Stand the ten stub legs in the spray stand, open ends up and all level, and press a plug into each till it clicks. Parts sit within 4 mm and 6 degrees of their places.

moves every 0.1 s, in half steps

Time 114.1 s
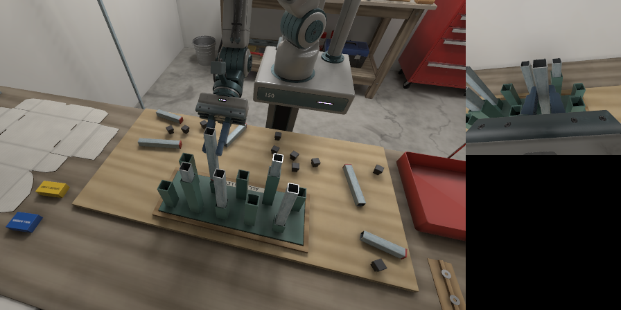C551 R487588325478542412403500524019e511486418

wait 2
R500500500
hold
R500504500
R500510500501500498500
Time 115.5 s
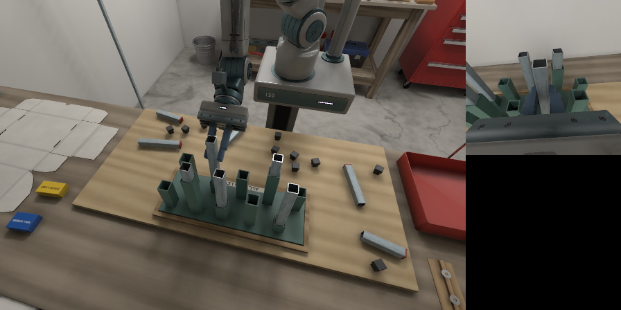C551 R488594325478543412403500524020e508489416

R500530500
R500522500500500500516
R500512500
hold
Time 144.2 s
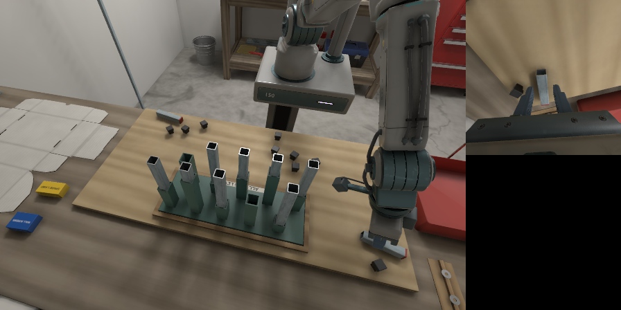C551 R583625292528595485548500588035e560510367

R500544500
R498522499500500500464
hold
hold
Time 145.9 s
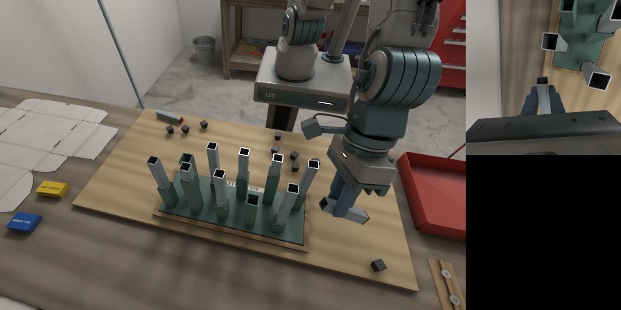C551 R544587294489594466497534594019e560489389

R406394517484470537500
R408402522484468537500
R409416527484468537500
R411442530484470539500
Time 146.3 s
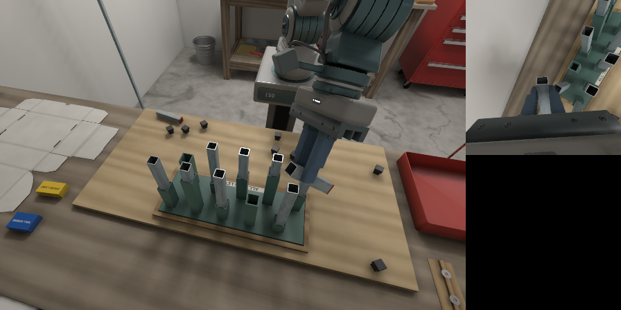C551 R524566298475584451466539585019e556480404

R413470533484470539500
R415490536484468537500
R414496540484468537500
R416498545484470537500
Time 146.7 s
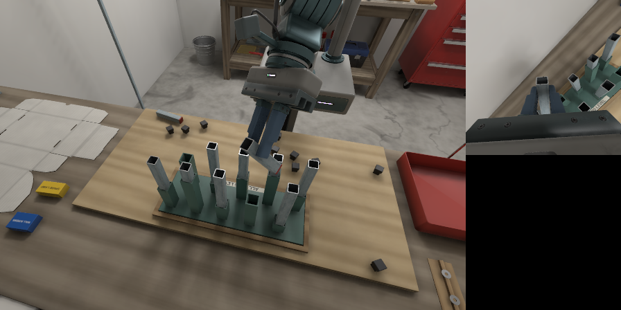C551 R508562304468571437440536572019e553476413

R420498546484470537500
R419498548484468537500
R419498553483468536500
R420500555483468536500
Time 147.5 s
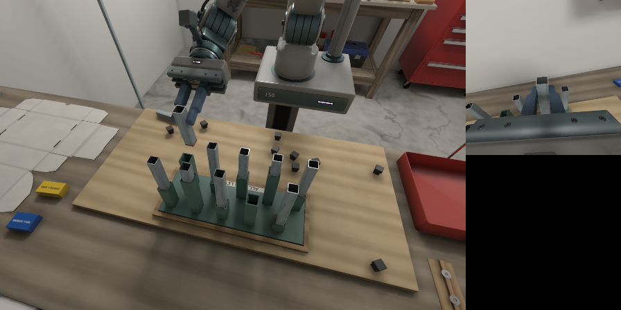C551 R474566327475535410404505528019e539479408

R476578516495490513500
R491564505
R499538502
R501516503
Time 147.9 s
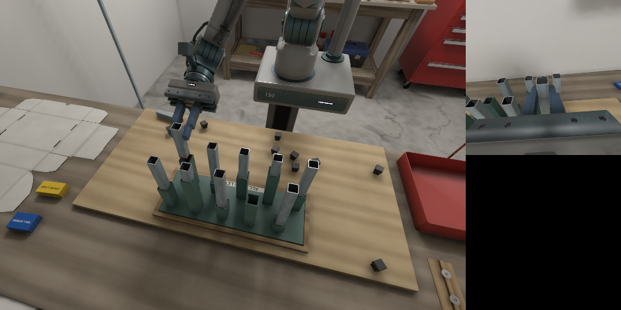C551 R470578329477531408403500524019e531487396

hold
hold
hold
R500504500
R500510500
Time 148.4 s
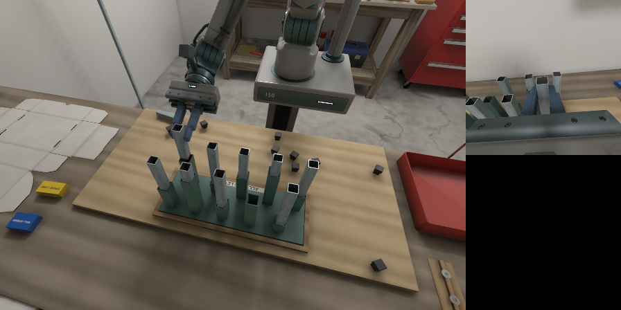C551 R470580329477531408403500524019e531488396

R500516500
R500516500
R500510500
R501506498
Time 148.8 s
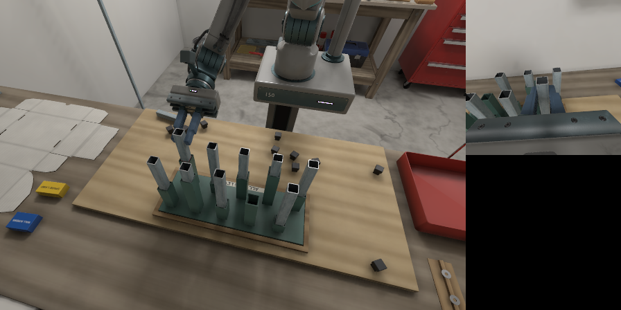C551 R470582329477531408403500524019e529490394

hold
R500500500497498501500
hold
R500498500500500500500
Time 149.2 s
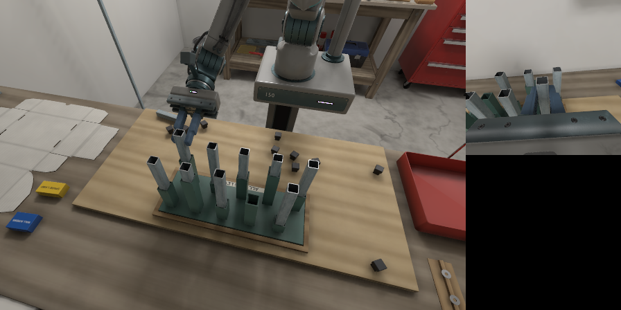C551 R470583329478531407403500523019e529490393

hold
hold
R500516500
R500530500
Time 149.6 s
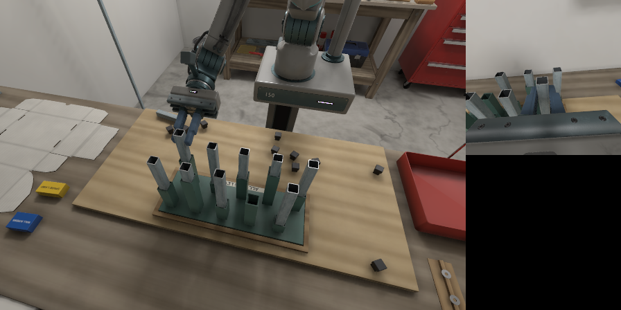C551 R471584329478531408403500524019e529491393

R498530499
R500522500500500500517
R500512500
hold
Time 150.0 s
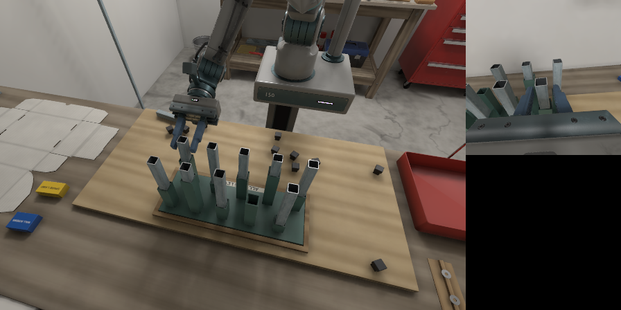C551 R470589329478531408403500524036e526494389

hold
R501498503
R505494515
R507490529e506490511
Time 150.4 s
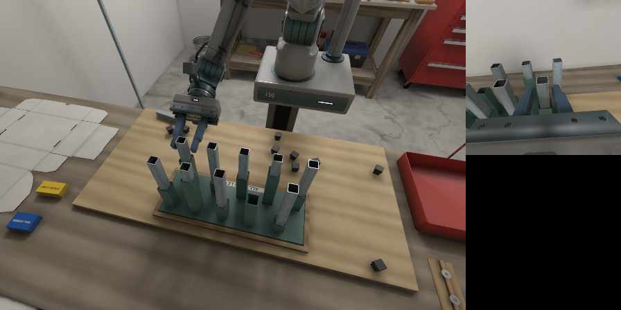C551 R471588330478531408403500524036e526493390

R509488541498496506500
R507492544493492512500
R501500550486484529500
R498510556478474547500
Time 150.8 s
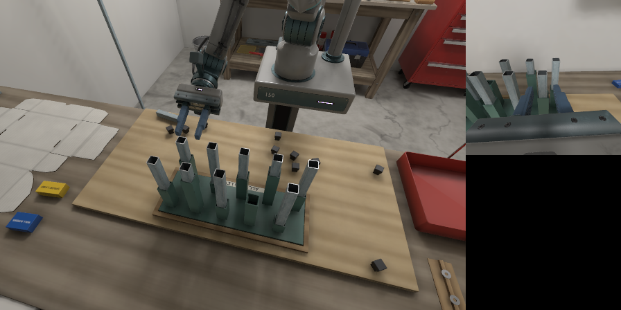C551 R472586338479526406402494520036e523495390

R499516560473468560500
R497518564468464565500e376588500
R494518565465462568500e362578544
R491516568465462568500e367570574
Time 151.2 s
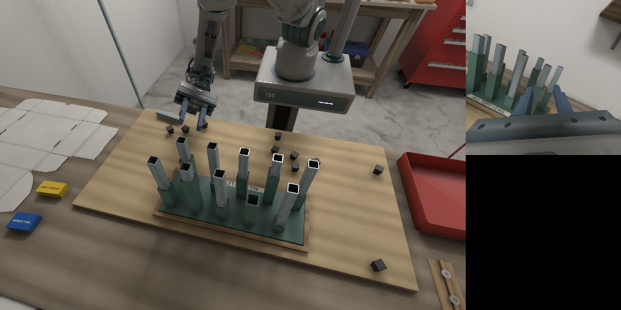C551 R471590352500498400413450501036e500511390

R492518566467462568500e386562585
R491518563467462568500e402554593
R487518562467462568500e417548600
R485518561467462568500e432540604
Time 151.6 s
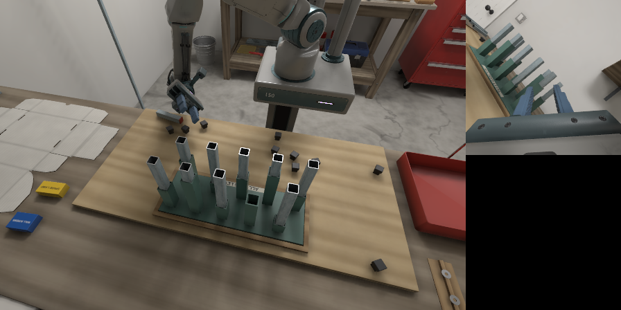C551 R469594365532481407448415500036e478523409

R484518558469462569500e446536603
R480520557469462569500e457532601
R477520555469462569500e465532598
R473520554467464568500e472534592
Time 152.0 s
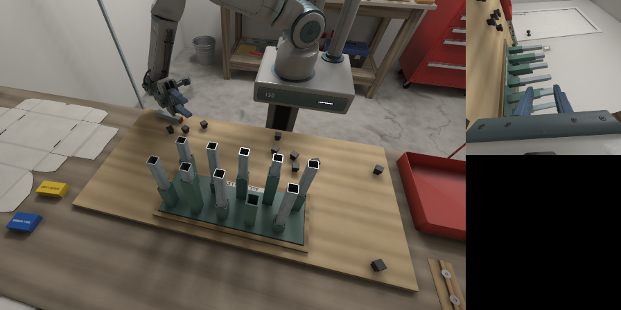C551 R465598377565485425494401514036e468530430

R468520551467464568500e481532577
R466522551469464569500e487526542
R463528547469464567500e493518512
R460530544469464567500e496510490
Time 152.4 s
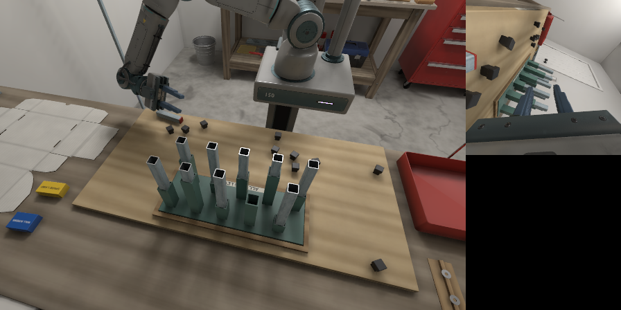C551 R458602387583504444530412538036e465535441

R457534545469462567500e499506487
R455536544469462569500e501498492
R452538541469464569500e504488495
R449538539467464568500e508478475
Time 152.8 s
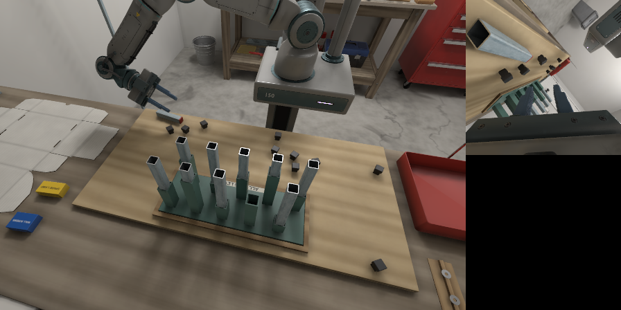C551 R447610397584539463553451569036e466535439

R447538538468462567500e515470459
R448536535470464566500e518464462
R457534530475472555500e516470478
R468530524481478540500
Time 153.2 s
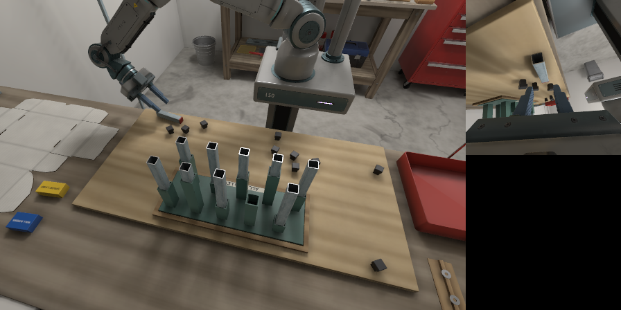C551 R437617403570565470548488587036e468529432

R481520514491488522500
R493510506498496510500
hold
R501502498500500500500
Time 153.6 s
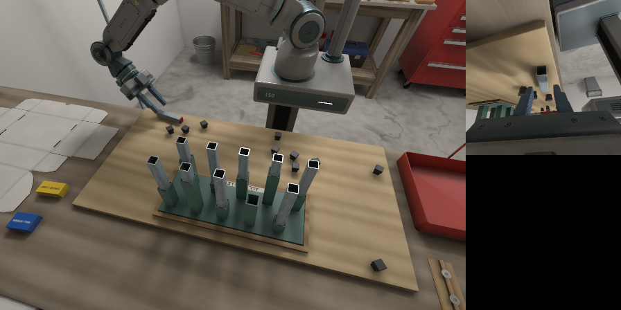C551 R434621406562573471542501591036e469528433

R501500498
hold
R503504499
R503524499
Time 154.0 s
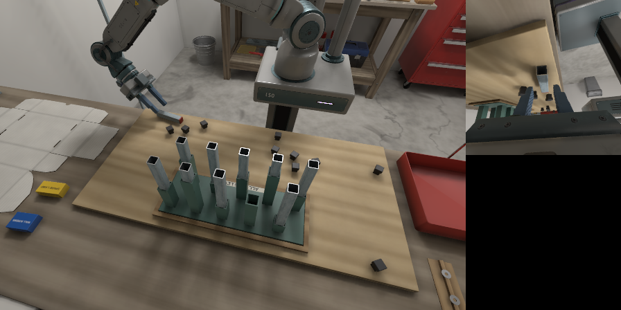C551 R434621406562572471542501591036e469528433

R503544499
R502540501
R500522500500500500464
R500506500
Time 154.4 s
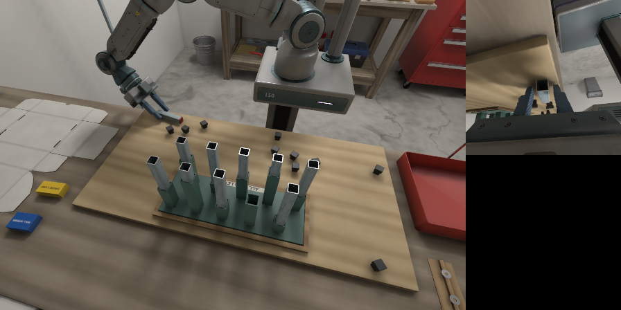C551 R435628406563572471542501591035e467533432

hold
hold
hold
R500494500
R503484497502502496500
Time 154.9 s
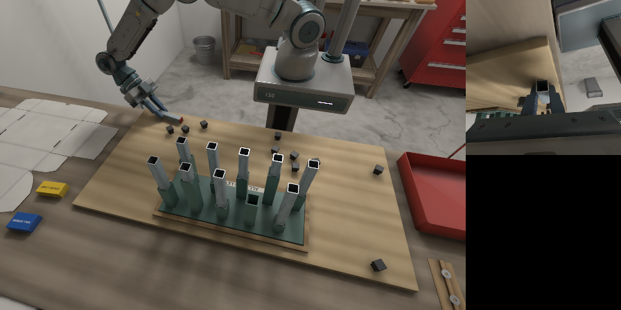C551 R435628406563572471542501591019e467533432

R513460484506510485500
R525438467513522473500
R538422446520536458500
R550416432525546445500
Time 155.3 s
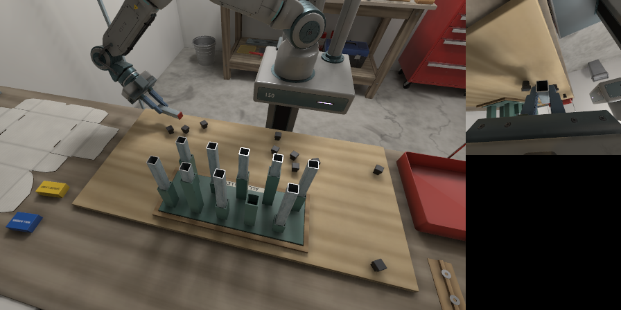C551 R439617399570563467554484583019e469529430

R554414427527550440500
R555412426528550438500
R555412426528552438500
R554412423529552436500
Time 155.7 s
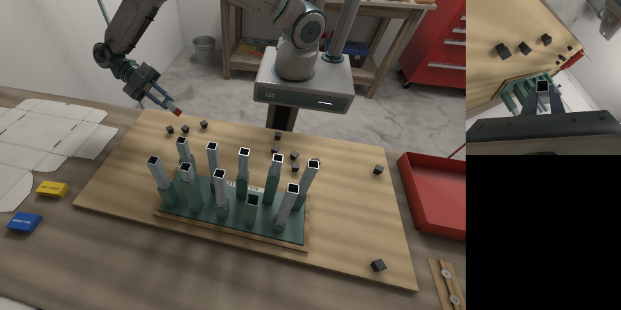C551 R450601386577542453563448557019e474521425

R553412425529552436500
R553412425528552438500
R553412425530552439500
R553414425530552439500
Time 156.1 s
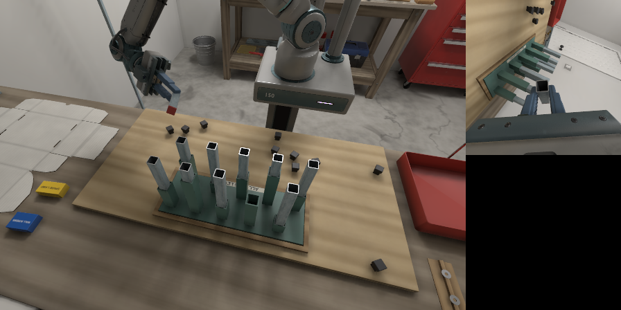C551 R463580368567519428542410515019e484507423

R554414423530552439500
R553414425528552438500
R553416425528552438500
R553422427528552438500
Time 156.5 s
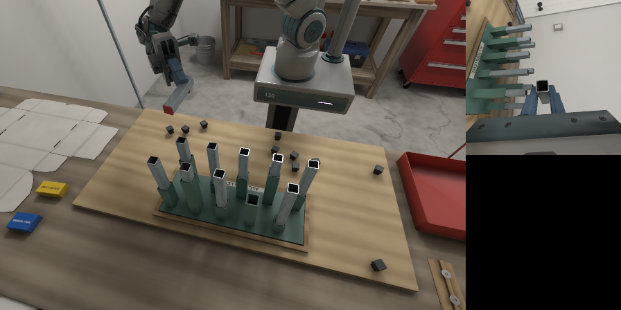C551 R474562352543512410498401486019e504489423

R553438427530552439500
R553458425530552439500
R551480424528552438500
R551494426528552438500
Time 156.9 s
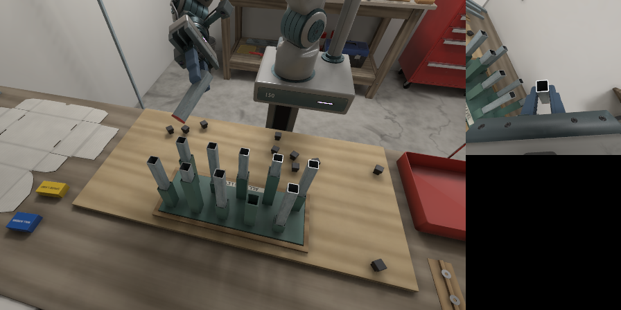C551 R485553336514520403449418476019e528477426

R553500427530552439500
R555500426530552439500
R553504425530552439500
R551516424530552439500
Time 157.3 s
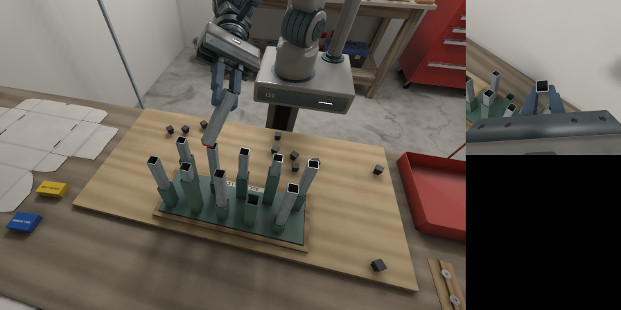C551 R497554321491541409412454488019e542473429

R551546426529554441500
R551578430529552443500
R543600444523542451500
R530602460517530466500
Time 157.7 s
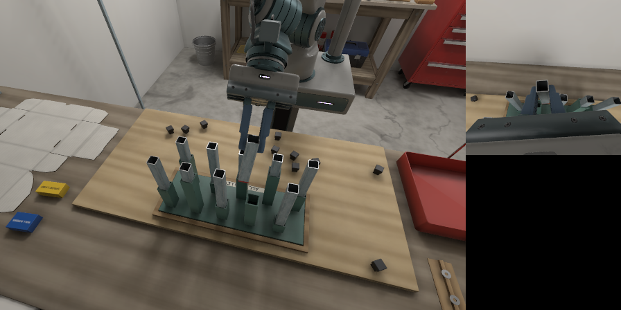C551 R507568307483564425402493517019e540477417

R517576479510516482500
R506540492503506493500
R500514500
hold
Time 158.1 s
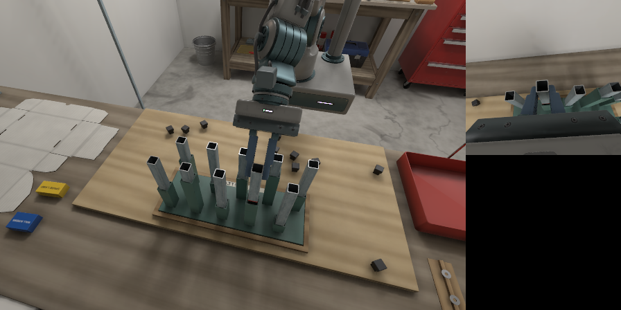C551 R510579304483568429403501524019e540480408

hold
R500500500
hold
R498506499
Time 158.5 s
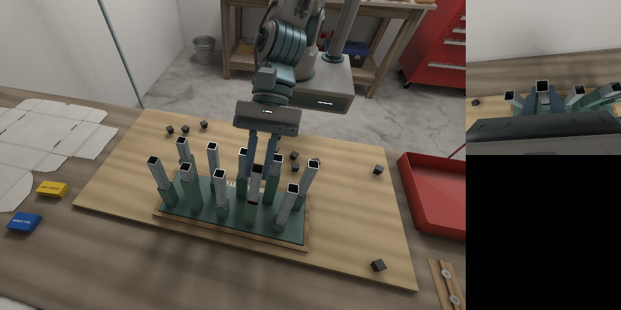C551 R510579304483568429403501524019e540480408

R498512499
R500516500
R499516502
R499510502
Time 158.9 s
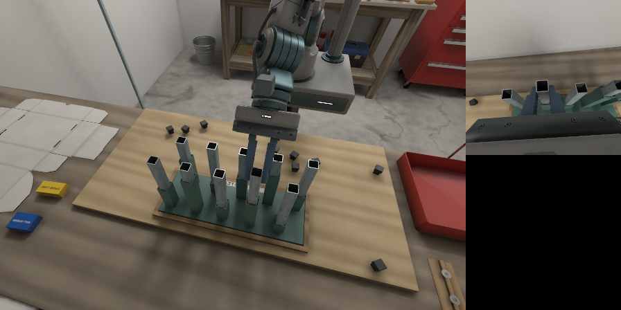C551 R510582304483568429403501524019e541481405

hold
hold
hold
R500514500
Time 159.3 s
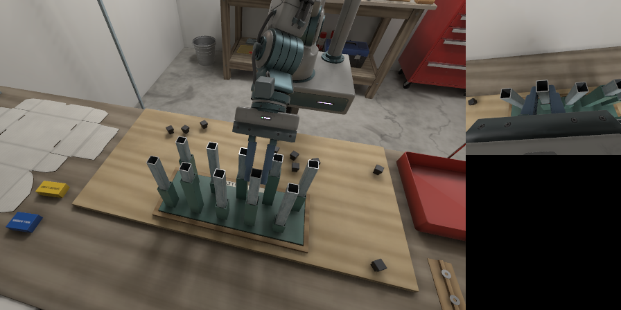C551 R509583304483568429403501524019e541481405

R500528500
R500532500
R500522500502500501516
R500512500
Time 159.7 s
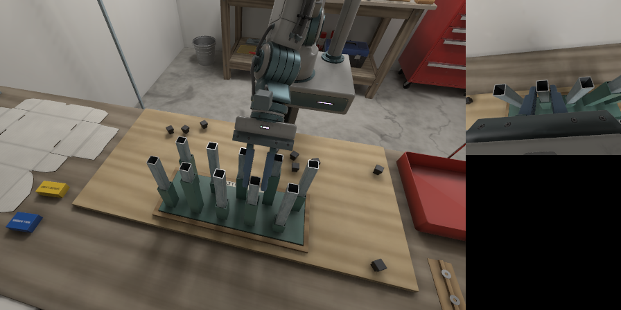C551 R509588304483568429403500524024e542483400

hold
hold
R501496503
R505484515
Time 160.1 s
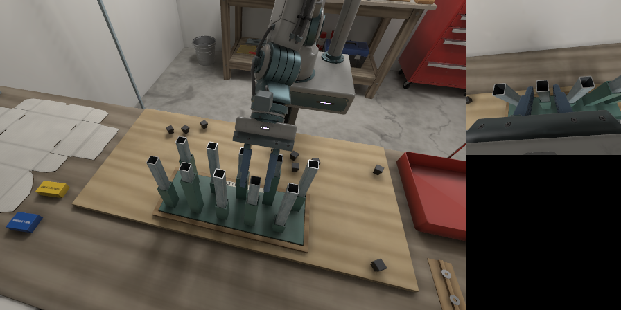C551 R510588304483569429403500524035e542483400

R507470529
R512456540497500501500
R517450542496500500500
R530446543490498502500
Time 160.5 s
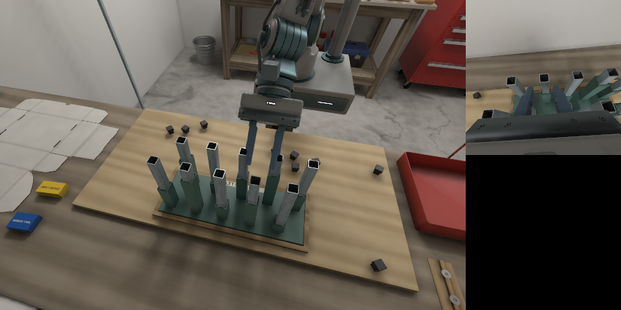C551 R513579312483567428403500523035e544478411

R540450545487498505500
R550480547489498506500
R552518548494498504500
R549560549504498500500
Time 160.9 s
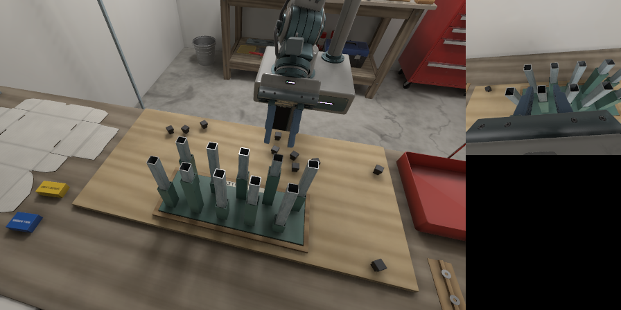C551 R523577322482561423402499522035e552474421

R550588551517498496500
R553604550533496494500
R554608551550496490500
R554610551565498486500
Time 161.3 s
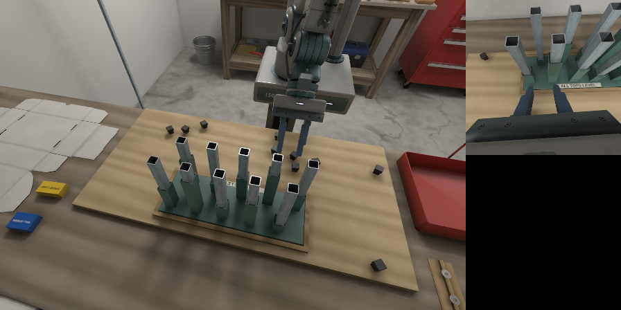C551 R534599333487581442402498519035e554476413

R554608553574498483500
R548600551577498482500
R542586544574498483500
R531558530554498486500
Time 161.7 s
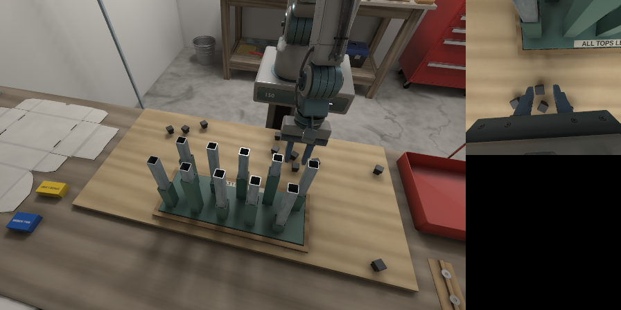C551 R543619343498600491401499517035e548484397

R518532519530498491500
R506512511512500497500
hold
hold
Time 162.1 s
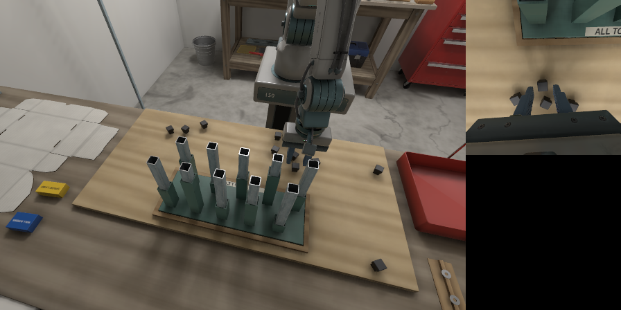C551 R545622345500600500401500517035e546488391

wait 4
R498500499
hold
hold
hold
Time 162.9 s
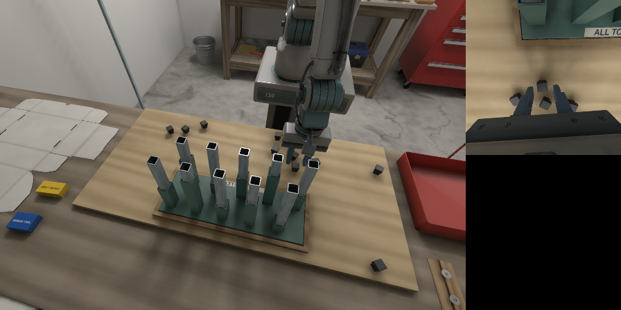C551 R544621345500600500401500517035e545488391

R503520499
R505536498501500498500
R503532499
R500514500500500500465
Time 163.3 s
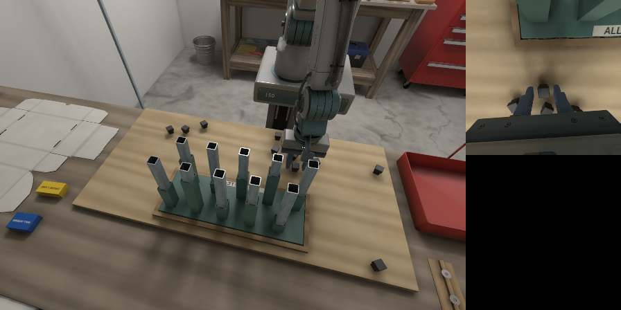C551 R545627344501600501401501517035e545491387

R499502502
hold
hold
R500498500
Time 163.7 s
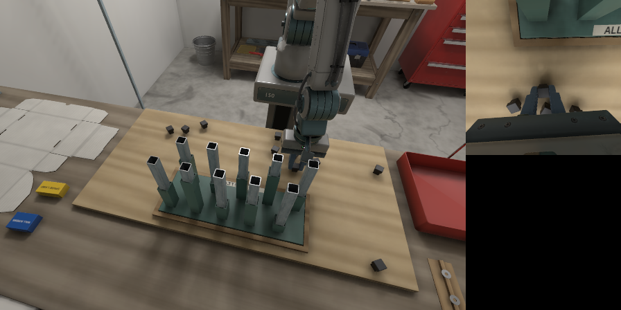C551 R545627345500600500401500517020e545491387

R500492500500502500500
R496480498500504500500
R478452495500516500500
R458424491500530500500
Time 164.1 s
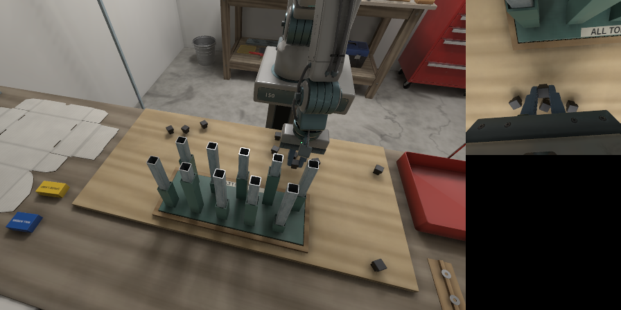C551 R542620344500600500403500525020e545489390

R435404484500546500500
R420398479500560500500
R417394471500566500500
R423394466500568500500
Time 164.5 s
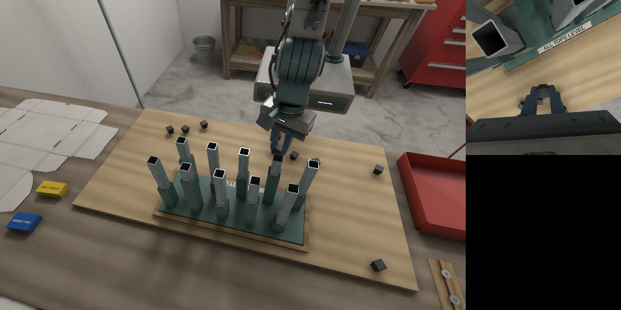C551 R528601340501600500419501558020e544482402

R432394454502568501500
R440396447502568501500
R452402439500568500500
R461412432500568500500
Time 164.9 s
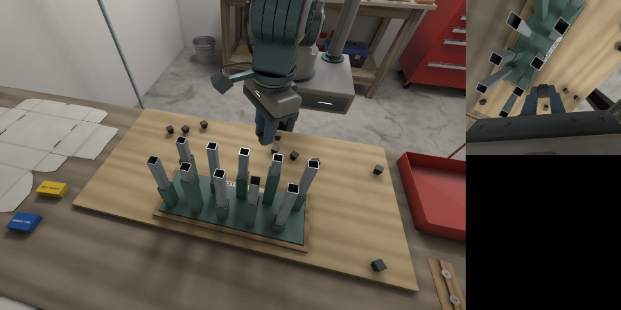C551 R515579329501600500457500590020e544482402

R471438420500568500500
R477472415500568500500
R484510415500564500500
R491532423500556500500
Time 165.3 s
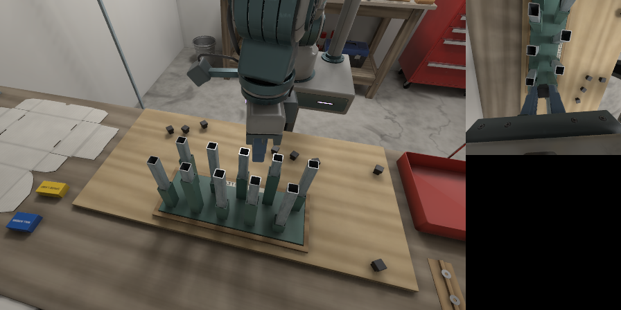C551 R510572310502600500509500600020e543489390

R495534446499538502500
R497524471499520502500
R500512489498508499500
hold
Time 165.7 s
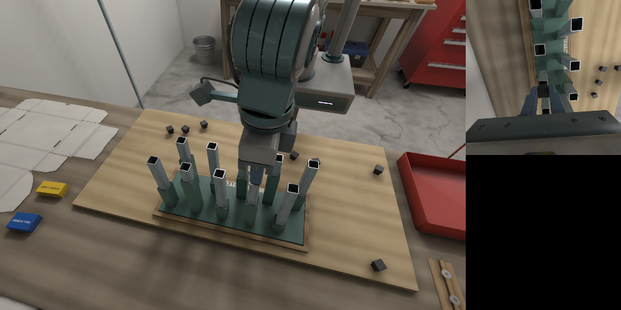C551 R510577304501600500523500597020e542495382

R497502501
hold
hold
hold
R500498500
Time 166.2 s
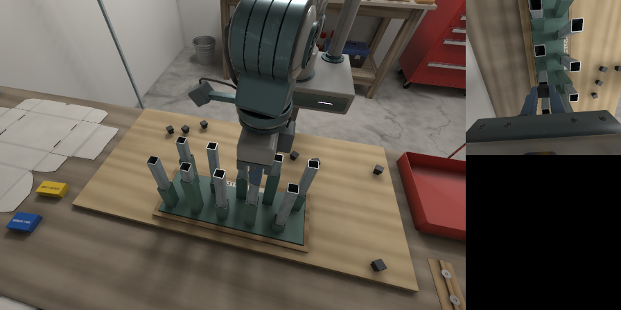C551 R510577304502600500523500597020e542495382

R503498499
hold
hold
hold
R499502502
